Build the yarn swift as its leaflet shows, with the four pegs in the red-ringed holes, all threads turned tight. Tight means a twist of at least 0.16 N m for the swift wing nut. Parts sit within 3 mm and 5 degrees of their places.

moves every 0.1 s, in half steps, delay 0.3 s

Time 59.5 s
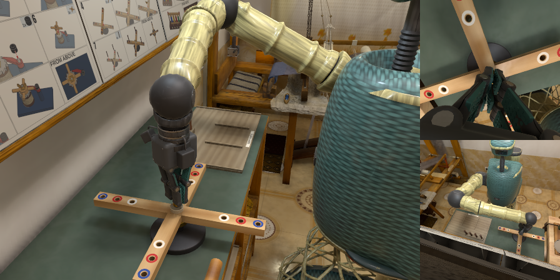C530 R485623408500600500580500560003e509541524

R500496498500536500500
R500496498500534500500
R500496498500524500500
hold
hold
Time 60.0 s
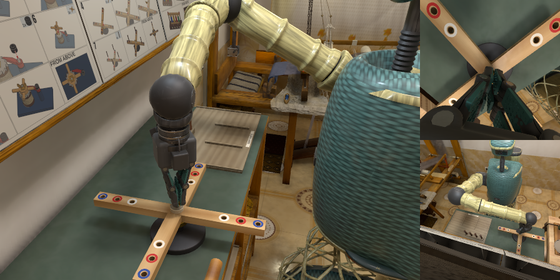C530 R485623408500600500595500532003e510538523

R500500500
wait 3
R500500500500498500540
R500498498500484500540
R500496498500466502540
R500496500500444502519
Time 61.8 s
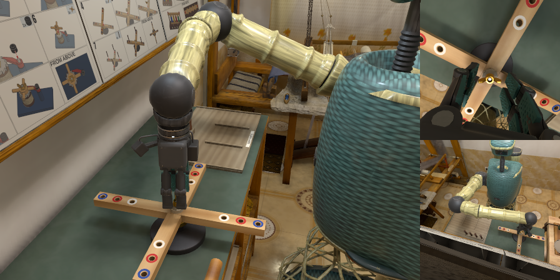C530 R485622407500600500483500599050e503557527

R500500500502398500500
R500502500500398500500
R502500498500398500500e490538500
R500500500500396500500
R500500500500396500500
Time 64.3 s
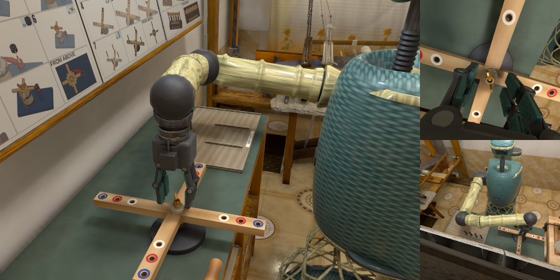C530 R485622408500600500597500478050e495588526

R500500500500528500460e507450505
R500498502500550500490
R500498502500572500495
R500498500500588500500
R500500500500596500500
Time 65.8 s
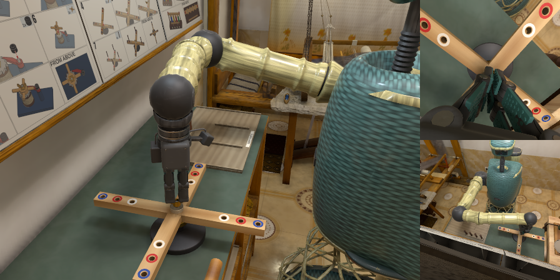C530 R485622407500600500497500400003e499571528

R500500500500602500500
R500498500500604500500
R500498500500606500500
R500498500500606500500e512464498
R500498500500606500500
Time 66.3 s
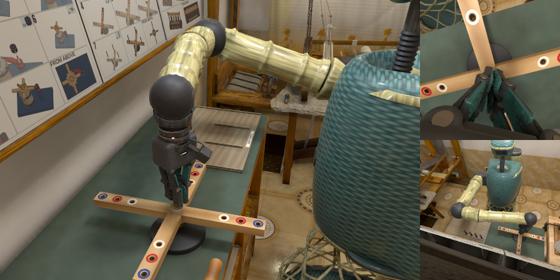C530 R485622407500600500416500445003e501562528

R500498500500608500500
R500498500500604500500
R500498500500604500500
R500498500500606502500
R502498500500608502500
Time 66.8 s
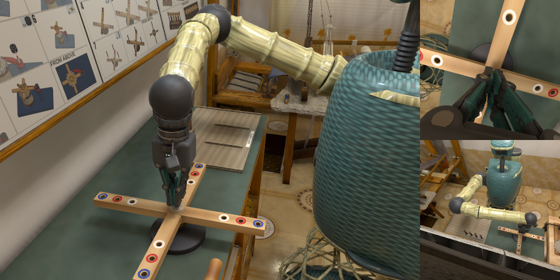C530 R485623407501600500409501542003e505551526

R502498500500606500500e522452488
R502496500500604500500
R502496500500606500500
R502496500500606500500
R502496500500606500500
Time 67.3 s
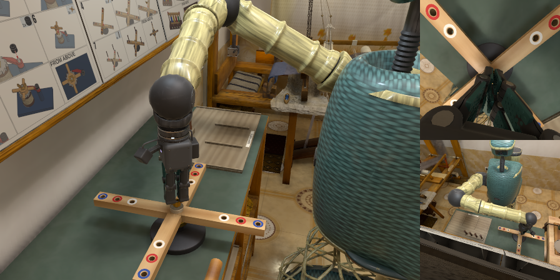C530 R485623408500600500486500599003e511537523

R502496498500606500500
R502496498500606500500
R502496498500606500500
R502494498500574500500
R502494498500530500500
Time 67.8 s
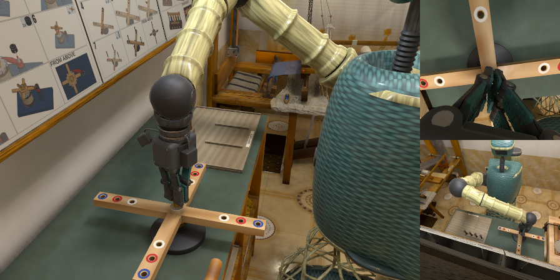C530 R485623408500600500569500572003e518525517

hold
hold
R500494498500484500540
R500494498500464500540e483524519
R500496500500442500540
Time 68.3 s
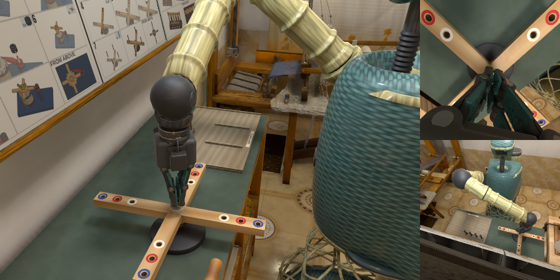C530 R485623408500600500597500526003e524516511

R500502502500424500524
R500502500500408500500
R500502500500398500500
R500502500500392500500
R500502500502392500500
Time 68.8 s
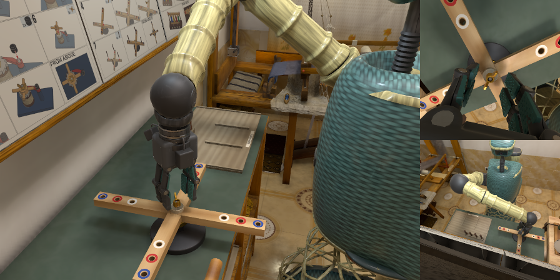C530 R485622408500600500573500568050e517526518

R502500500502392502500
R500500500500394502500
R500502500500392500500
R500502500500394500500
R500502498502394500500e478554510
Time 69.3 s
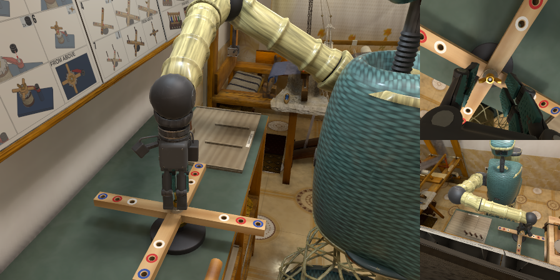C530 R485622407500600500490500599050e511538523

R502500500502396500500
R500502500500398500500
R500500500500398500500
R500500500500396500500
R502500498500396500500
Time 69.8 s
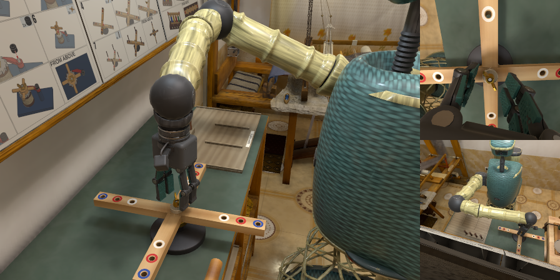C530 R485622407500600500406500535050e504554527

R500502500502398502500e486542501
R500502500502398502500
R500502500500398500500
R502500500500398500500
R502500500502396500500
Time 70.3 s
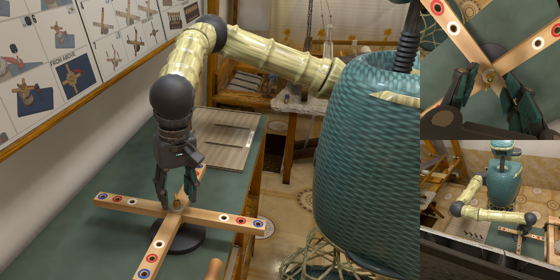C530 R485622408500600500413500450050e501563528

R500500498502398500500
R500500500500398500500e491536498
R500500500500396500500
R500500500500396500500
R500502500500398500500
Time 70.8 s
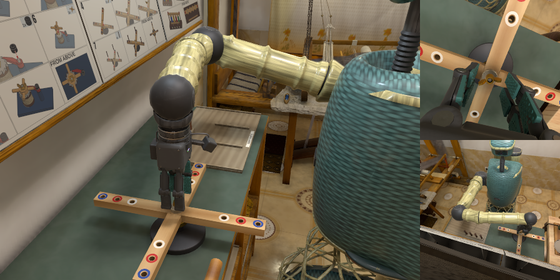C530 R485622407500600500502500400050e498574528

R500500500500398502500
R500500500500398502500e495526497
R502500500502406500500
R500500500502444500500
hold
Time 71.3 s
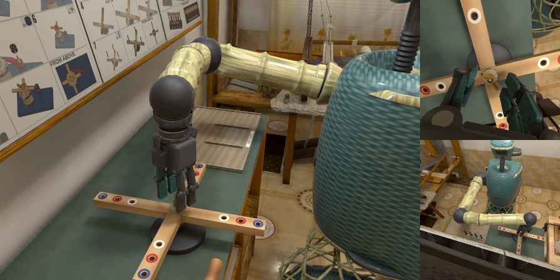C530 R485622408500600500584500446050e497581527

hold
hold
R500500500500516500460
R502500500500534500460
R500500500500556500460
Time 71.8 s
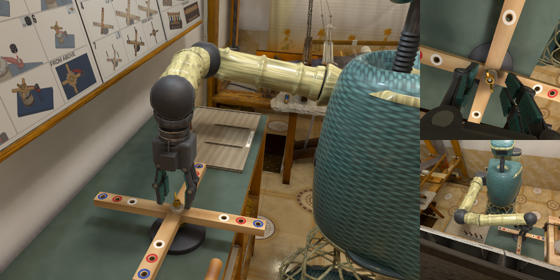C530 R485622408500600500598500478050e496582527

R500500500500576500466e503488504
R500500500500590500500
R500500500500598500500
R500500500500602500500
R500500500500602500500e505478503
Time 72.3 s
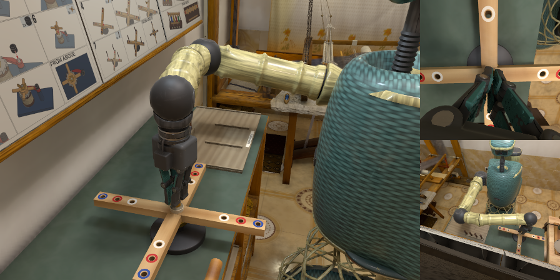C530 R485623408500600500576500435003e497578527

R500500500500604500500
R500500500500604500500
R500498500500604502500
R500498500500602500500e508470500
R500498500500602500500
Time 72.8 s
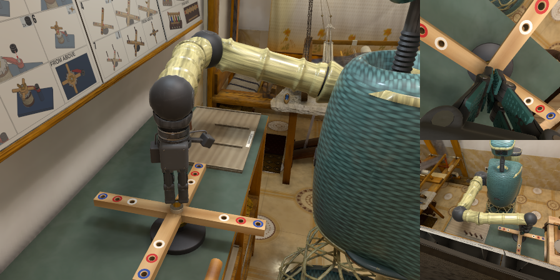C530 R485623407501600500489500401003e499571528

R500498500500604502500
R500498500500604500500e508470500
R500498500500602500500
R500498500500602500500
R500498500500602500500
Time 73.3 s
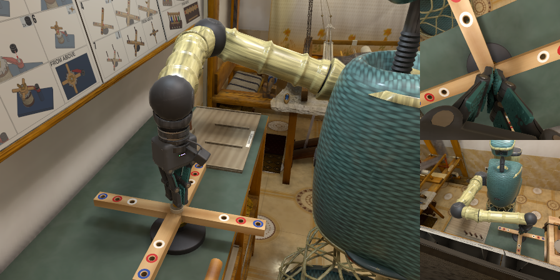C530 R485623407500600500416500446003e501563528

R500498500500604500500
R500498500500604500500
R500498500500604502500
R502498500500604502500e519456490
R502496500500608500500
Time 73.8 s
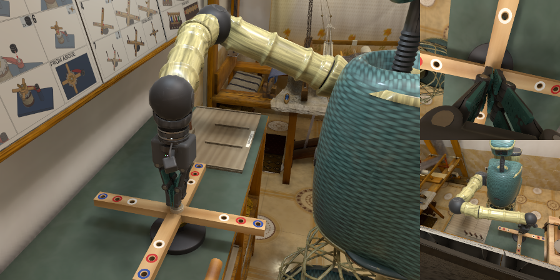C530 R485623407501600500408501539003e504554527

R502496500500608500500
R502496500500608500500
R502496500500608500500
R502496500500606500500
R502496498500608500500
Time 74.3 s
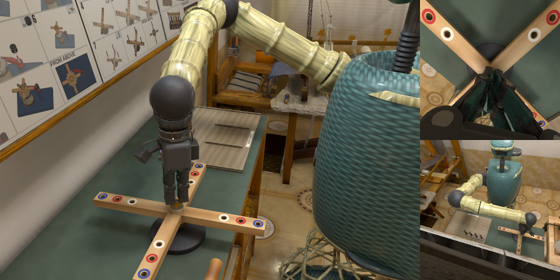C530 R485623408500600500484500599003e509541524

R502496498500610500500
R502494498500608500500
R502494498500594500500
R502494498500554500500
hold
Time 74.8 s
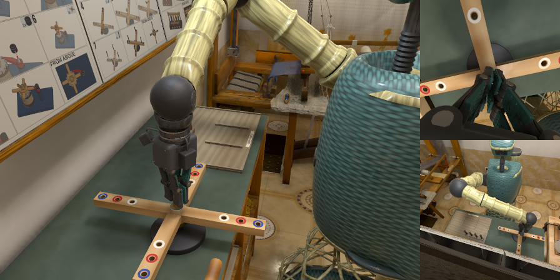C530 R485623408500600500582500557003e520522515

R500494498498502500500
hold
hold
R500500500500500500500
hold
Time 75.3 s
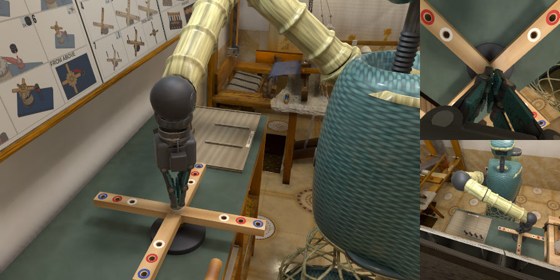C530 R485624408500600500597500525003e523518512

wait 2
R502496498500484500540
R502494498500464500540
R500496500500442500540
R500500500500424500527
R500502500500408500500
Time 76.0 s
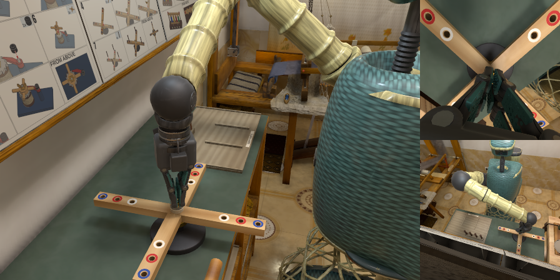C530 R485623407500600500594500533013e521520514

R500502500500398500500
R500502500500394500500
R500502500500394500500
R500500500500392500500
R500500500500392502500
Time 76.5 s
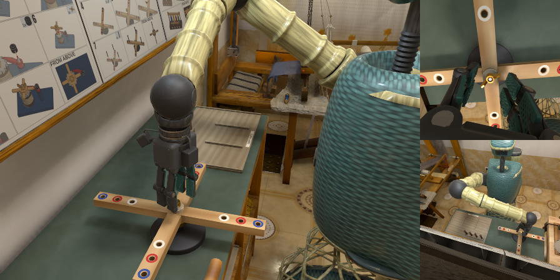C530 R485623407500600500549500587051e515530520

R500502500500392502500
R500502500502394500500e476556513
R500500500502396500500
R500502500500398500500
R502500500500396500500
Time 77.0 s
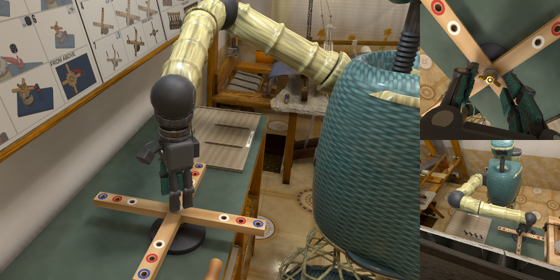C530 R485623408500600499442500581051e506548526

R500500500500396500500
R500502498500398500500
R500502500502398502500
R502500500502396502500e488540500
R502500500500398500500
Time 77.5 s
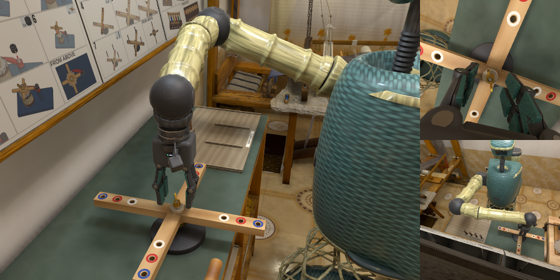C530 R485623408501600499400501506051e503558528

R500502500500398500500
R500500498500398500500
R502500498502398500500
R500500500502398500500e491532498
R500500502500396500500
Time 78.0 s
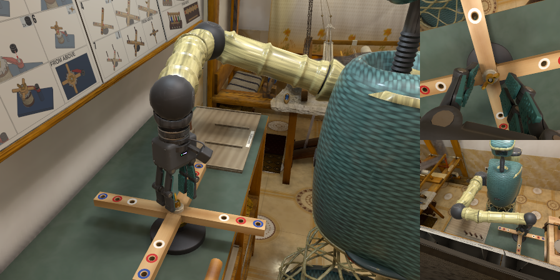C530 R485623408500600500439500421051e500568528

R500502500500398500500
R500500500500398502500
R500500498500396502500e495524495
R500500500500398500500
R500502500502398500500
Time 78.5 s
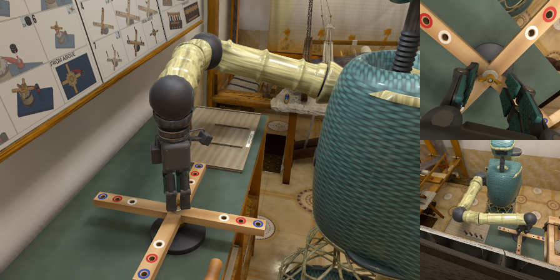C530 R485623408500600500540500408051e497577528

R500500500502406500500e496524499
R502500500500444500500
R500500500
hold
hold
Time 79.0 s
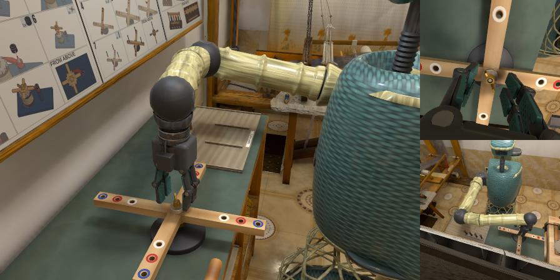C530 R485623408500600500597500475051e496583527

R500500500500516500460
R500500500500534500460
R502500500500556500460
R502500500500574500461
R500500500500590500500
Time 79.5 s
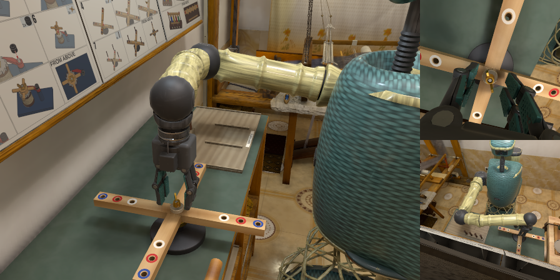C530 R485623408500600500596500473051e496583527

R500498500500600500500e504478501
R500498500500602500500
R500498500500604500500
R500498500500602500500e504478501
R500498500500604500500
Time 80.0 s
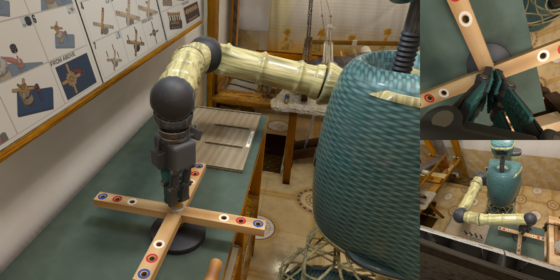C530 R485623408500600500545500411003e497576527

R500498500500602500500
R500498500500604500500
R500498500500604500500
R500498500500604500500e510466500
R500498500500602500500
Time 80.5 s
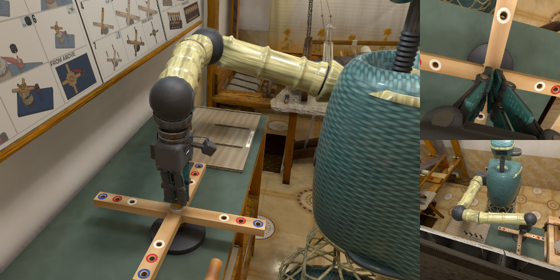C530 R485623407501600500452500412003e499569528

R500498500500602500500
R500498500500602500500e512462498
R500498500500604500500
R500496500500602500500
R500496500500604500500e513462495
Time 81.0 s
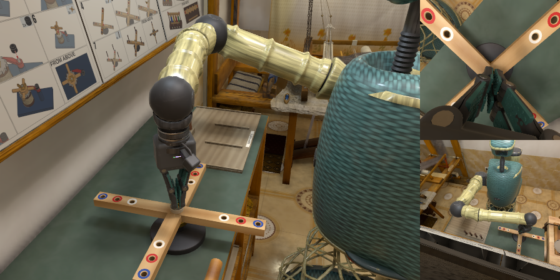C530 R485623407501600500400501491003e502559527

R500496500500602502500
R502496500500604502500
R502496500500608500500
R502496500500610500500
R502496500500610500500
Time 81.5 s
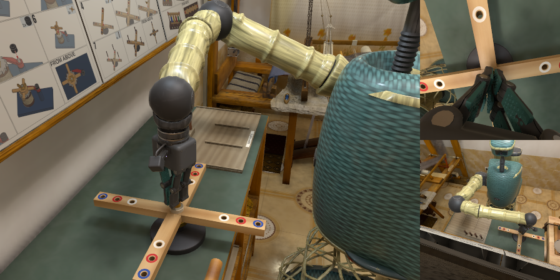C530 R485624407500600500437500578003e506547525

R502496500500606500500
R502494500500608500500
R502494500500608500500e530446476
R502494498500610500500
R502494498500610500500
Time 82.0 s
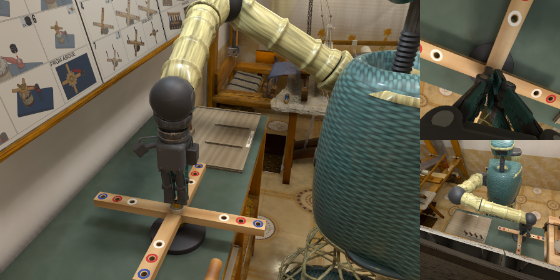C530 R485624408500600500524500597003e512536522

R502494498500594500500
R502494498500554500500
hold
hold
R502500500500500500500
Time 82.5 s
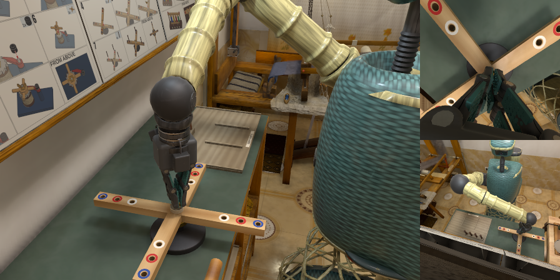C530 R485624408500600500594500533003e520521514

hold
hold
hold
hold
R500500500500500500500
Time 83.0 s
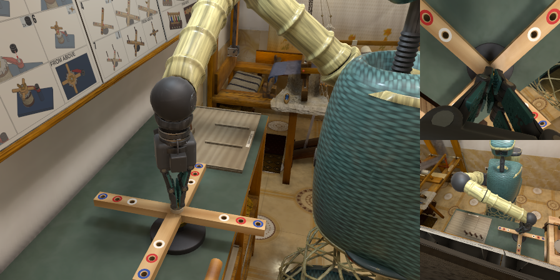C530 R485624408500600500597500525003e521519513

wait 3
R500496498500482500540
R502494498500462500540
R500496500500442500540
R500500500500426500519
R500502500500414500500
R500500500500408500500
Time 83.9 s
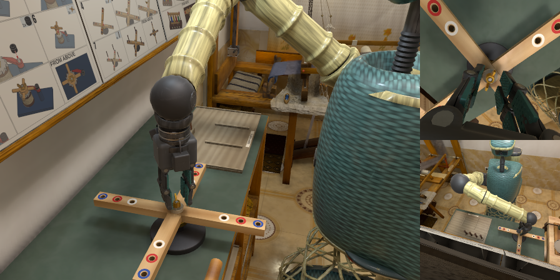C530 R485623408500600500587500549050e519523516

R500500500500404500500
R500502500500404502500
R500502500500404502500
R500500500500404500500
R500500500502404500500
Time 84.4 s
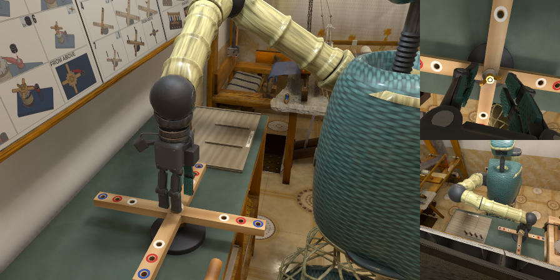C530 R485623408500600500519500598050e511536522

R500500500502404500500e478550512
R502500498500404500500
R500502500500404500500
R500502500500404500500
R502500500500412500500
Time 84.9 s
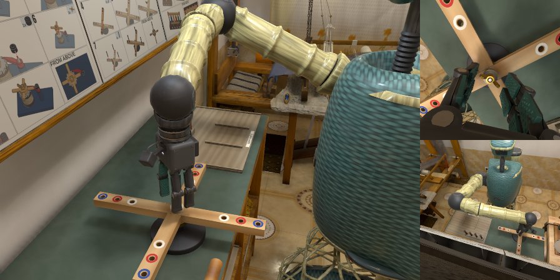C530 R485623407500600500433500574050e505550526

R500502500502446500500
R500500500500480500500
hold
hold
R500500500500516500460
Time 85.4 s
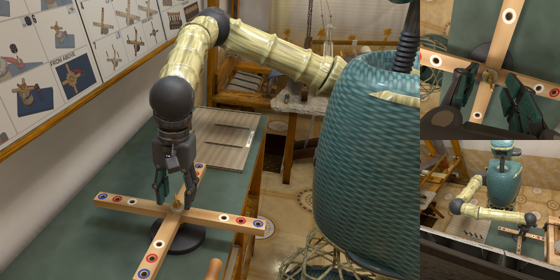C530 R485623408500600500402501522050e503557527

R500500498500536500460
R502500498500556500460
R500500500500574500475e509474494
R500500500500580500500
R500498500500582500500
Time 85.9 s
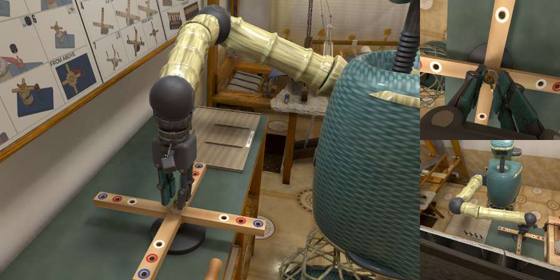C530 R485623408500600499411501545009e504554527

R500498500500582500500
R500498500500582500500
R500498500500580500500
R500498500500578500500
R500498500500564500500
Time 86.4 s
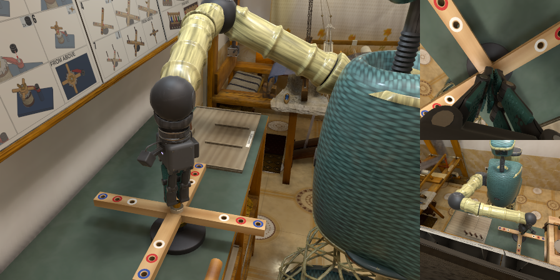C530 R485624408500600499468501595003e508544525

R500498500500546500500
R500498500500538500500e507486493
R500498500500536500500
R500498500500536500500
R500496500500536500500
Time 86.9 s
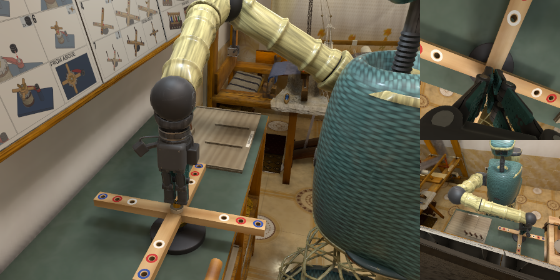C530 R485624408500600500519501598003e511537523

R500496500500536500500
R500496500500534500500
R500496500500522500500
hold
hold
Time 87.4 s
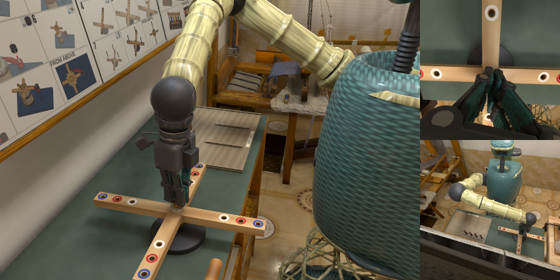C530 R485624408500600500551500586003e513532521

R500496500500512500500
R500496500500524500500
R500496500500526500500
R500496500500524500500
R500496500500516500500
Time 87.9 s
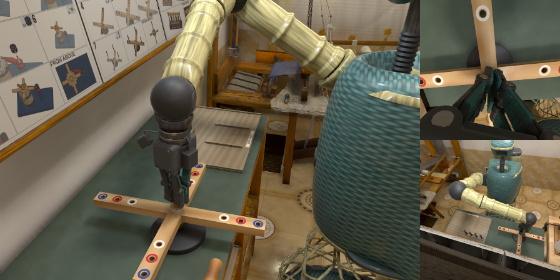C530 R485624408500600500563500577003e515530519

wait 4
R500494500
R500492498
hold
hold
R500492500498512500500
R500492500498522500500
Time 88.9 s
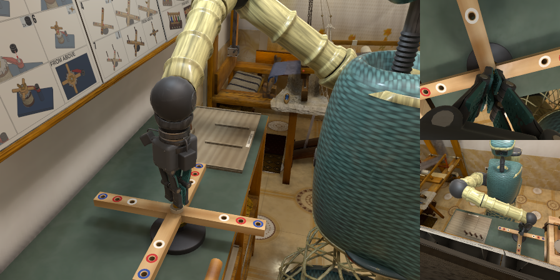C530 R485624408500600501572500570003e516528518

R500492498500524500500
R500492498500524500500
R500492498498516500500
hold
hold
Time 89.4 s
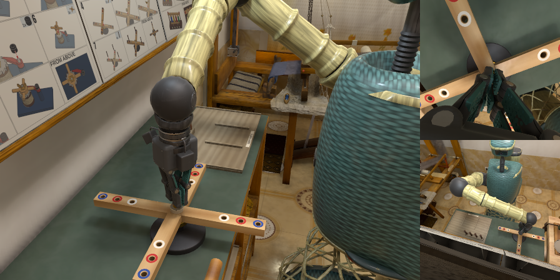C530 R485624408500600501582500557003e518525517

R500492500500512500500
R500492500500520500500
R500492498498516500500
hold
hold
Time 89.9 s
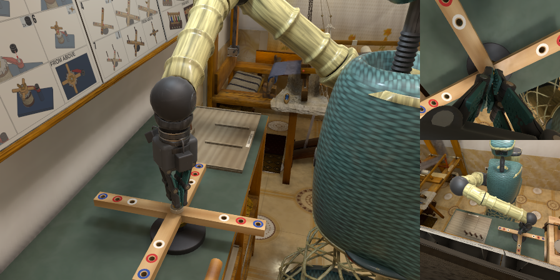C530 R485624408500600501587500549003e519524516

R500500500500500500500
hold
hold
hold
hold
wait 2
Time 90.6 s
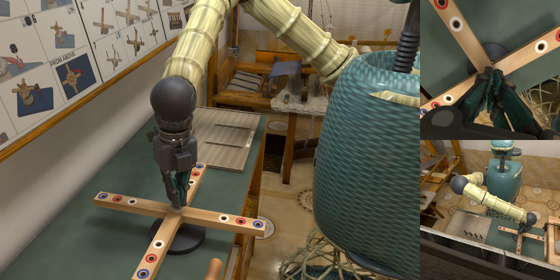C530 R485624408500600500588500547003e519523515

hold
R500500500500500500536
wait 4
R512482498500502500500
R527458493
R533448514505498503500
